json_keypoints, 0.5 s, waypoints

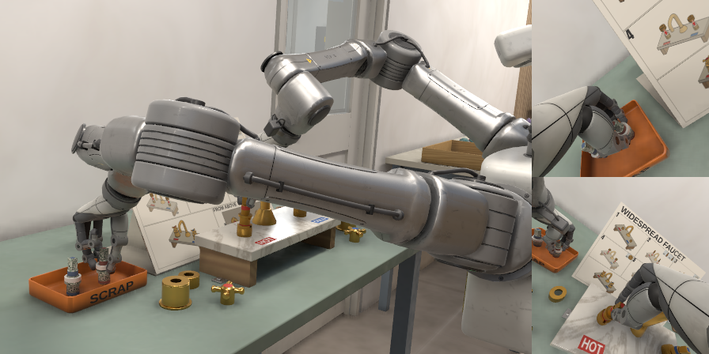R 558 107 149, 5 0 -100, 100 -6 5, 1, tips 16 38 134, 17 61 136, 7 49 68, -11 46 60. L 698 335 42, 1 0 -100, -100 0 -1, 20, tips 16 -32 134, 25 -68 135, 7 -68 135, -11 -44 64. Base. Camera -112 996 428, 56 -80 -21, -81 -58 5
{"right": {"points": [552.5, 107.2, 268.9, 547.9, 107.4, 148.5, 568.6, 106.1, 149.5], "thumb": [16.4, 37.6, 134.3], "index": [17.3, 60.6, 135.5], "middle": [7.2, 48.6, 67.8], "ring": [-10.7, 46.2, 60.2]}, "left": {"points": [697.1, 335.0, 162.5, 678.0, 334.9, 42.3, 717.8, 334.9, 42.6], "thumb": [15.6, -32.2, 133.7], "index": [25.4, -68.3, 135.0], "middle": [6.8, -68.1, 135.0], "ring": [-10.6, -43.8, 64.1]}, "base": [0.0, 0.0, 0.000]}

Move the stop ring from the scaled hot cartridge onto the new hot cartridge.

{"right": {"points": [551.9, 107.5, 256.9, 548.4, 108.3, 136.5, 568.1, 105.1, 137.6], "thumb": [15.4, 50.7, 130.2], "index": [19.2, 48.3, 131.4], "middle": [7.1, 47.4, 69.0], "ring": [-10.6, 46.2, 60.1]}, "left": {"points": [697.1, 334.9, 162.1, 685.1, 334.9, 42.0, 710.6, 334.9, 42.2], "thumb": [16.1, -43.6, 130.6], "index": [24.4, -61.9, 133.2], "middle": [6.9, -62.7, 132.9], "ring": [-10.6, -46.0, 60.4]}, "base": [0.0, 0.1, 0.000]}
